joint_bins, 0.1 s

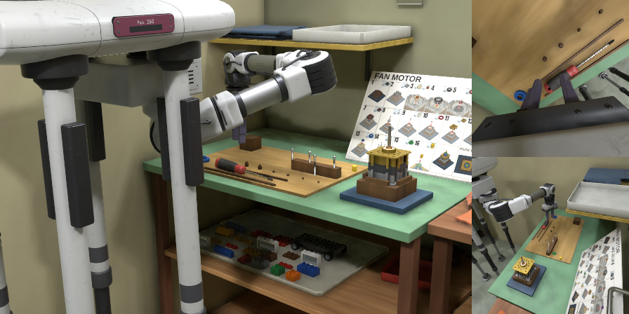R joints 42 108 -84 117 -71 88 -76, 638 138 883, -1 -1 -100, -48 -88 1, 37. Torso joints 520. Base. Camera -696 -983 1309, 73 62 -27, 64 -77 -2

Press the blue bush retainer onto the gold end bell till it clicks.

115 127 123 123 126 126 135 85 128 128 128 128
